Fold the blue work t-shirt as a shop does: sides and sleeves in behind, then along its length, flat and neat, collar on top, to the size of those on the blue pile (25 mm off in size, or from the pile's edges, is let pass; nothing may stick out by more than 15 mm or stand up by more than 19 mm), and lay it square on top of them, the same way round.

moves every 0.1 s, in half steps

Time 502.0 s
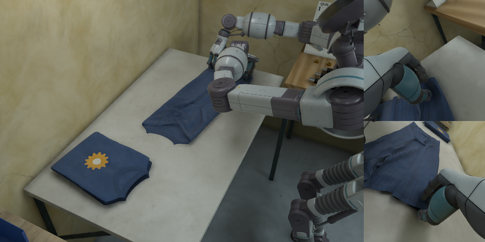C541 R552791705500600500433500426025t521536653i530582654m506581654e671732691 L593791679500600499450499414028t521467653i530418655m506419655e543727551

Rt500503500i500496500m500496500 Lt500495500i500505500m500506500
Rt500504500m500496500 Lt500495500i500505500m500506500
R500508503t500504500i500496500m500496500 Lt501494500i500505500m500506500
Rt500504500i500496500m500496500 L500504503t501494500i500505500m500506500
Rt500504500i500496500m500496500 Lt501493500i500505500m500506500
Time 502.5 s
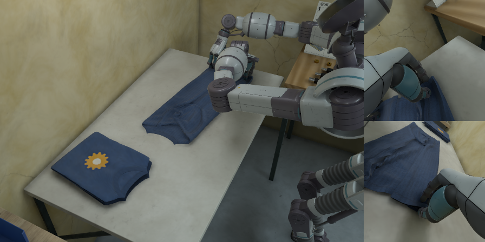C541 R552791705500600500433500426016t522541653i530577654m506576654e671732691 L593791679500600499450499414015t521462654i530425655m506427655e543727551

R502506504t500504500i500496500m500496500 L500506503t501493499i500506500m500506499
Rt500504500i500496500m500496500 Lt500493499i500506500m500507499
Rt500504500i500496500m500496500 Lt500493499i500506500m500507499
Rt500505500i500495500m500496500 Lt500499500i500506500
Rt500505500i500495500m500496500 Li500506500m500505500
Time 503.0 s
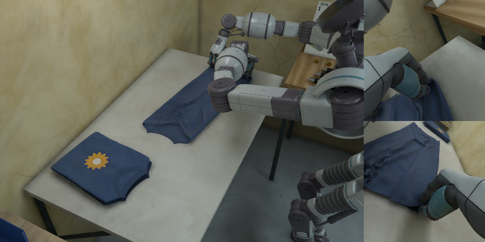C541 R552791705500600500433500426006t522546653i530572655m506571654e671732691 L593791679500600499450499414001t521456654i530433655m506435655e543727551

Rt500505500i500494500m500495500 L500506500t500498499i500506499m500502499
Rt500505499i500494499m500495500 Lt501491498i500505498m500503499
Rt500506499i500495499m500495500 L500506500t502484495i499508496m501505497
Rt501508499i500499499m500495500 Lt502480494i499511495m501507497
Rt501503500m500494500
